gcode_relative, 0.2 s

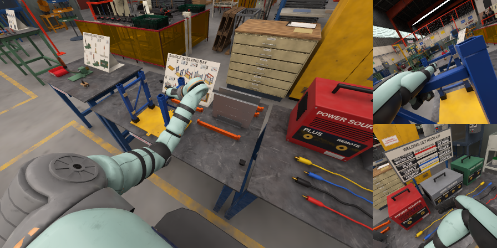R 382 -348 1264, 48 66 -57, 59 -73 -34, 81, tips 13 -10 103, 18 89 104, 3 90 105. L 537 418 977, 26 39 -88, 33 -89 -30, 0, tips 54 -80 67, 18 -33 58, 4 -37 44. Base. Head 32 43. Camera 111 44 1403, 55 38 -74, 52 -85 -5

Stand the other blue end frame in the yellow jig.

T2 G91 G1 X-0.1 Y0.6 Z-4.2
